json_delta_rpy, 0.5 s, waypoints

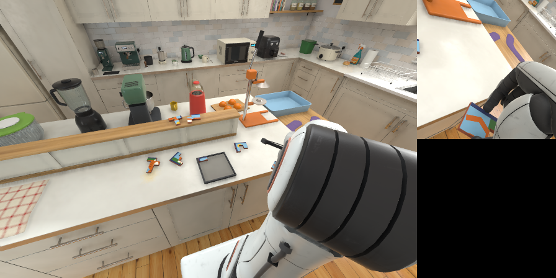R 391 -360 128, 1 1 -100, 60 -80 0, 30, tips 21 31 177, 21 101 178, 9 64 89, -14 61 79, -31 59 72. Base. Head -17 41. Camera 21 130 742, 72 -22 -66, -30 -95 0

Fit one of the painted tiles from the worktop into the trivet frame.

{"arm": {"position": {"x": 106.4, "y": 147.4, "z": -35.0}, "rotation": {"roll": 0.0, "pitch": -0.8, "yaw": -26.4}, "grip": 0.11, "thumb": {"thumb_x": 1.7, "thumb_y": 24.9, "thumb_z": -5.4}, "index": {"index_x": 3.2, "index_y": -24.6, "index_z": -6.0}, "middle": {"middle_x": 0.0, "middle_y": 0.1, "middle_z": 0.0}, "ring": {"ring_x": -0.4, "ring_y": -0.3, "ring_z": 0.1}, "little": {"little_x": 0.6, "little_y": 0.0, "little_z": 0.1}}, "base": {"forward": 0.0, "left": -0.1, "turn_left": 0.0}, "head": {"pan": -0.1, "tilt": 0.0}}
